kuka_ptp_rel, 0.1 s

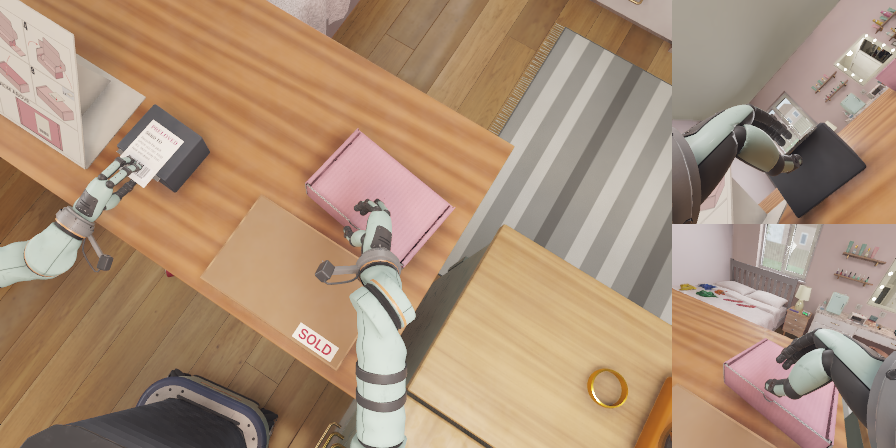R joints 52 40 -15 83 69 -73 61, 668 -213 157, 21 51 -84, 98 -14 15, 26, tips 13 20 105, 17 59 106, 4 59 105. L joints 39 54 -53 101 -41 -45 125, 609 198 78, 83 -19 -53, -52 12 -85, 25, tips 13 -21 104, 18 -58 105, 3 -58 105. Torso joints 260. Base. Camera 446 -252 976, 24 8 -97, 39 -92 2

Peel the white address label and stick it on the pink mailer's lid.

R: GRIP(26.6)
L: GRIP(16.6)
